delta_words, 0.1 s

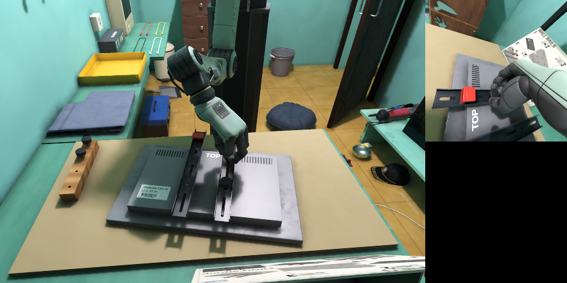R 39 489 562, 0 100 0, 77 0 -63, 18, tips 19 38 148, 30 75 149, 8 74 149, -13 49 75. Base. Camera 595, -1 62 78, 100 1 0

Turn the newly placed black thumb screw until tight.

R right 1 up 1 cw 21 close 15t503524492i499491497m499490496r500500497 B500500500
